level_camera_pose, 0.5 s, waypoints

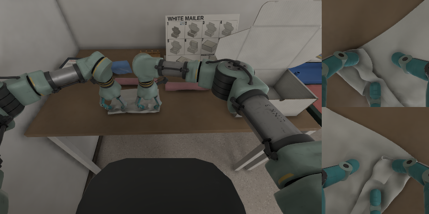R -56 518 454, 1 99 14, 0 14 -99, 54, tips 0 -35 147, 30 18 147, -30 18 147. L -215 517 452, 0 99 14, 0 -14 99, 54, tips 0 35 146, 30 -18 147, -30 -18 146. Base. Head 0 50. Camera 537, 0 77 64, 100 0 0
R486629363501599514500514401054t500500500i500500500m500500500 L446629363500599514500486599054t500500500i500500500m500500500 B500500500 E500500

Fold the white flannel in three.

R486630365501599513500513401054i502499500 L446629364500599513499487599055i502501500
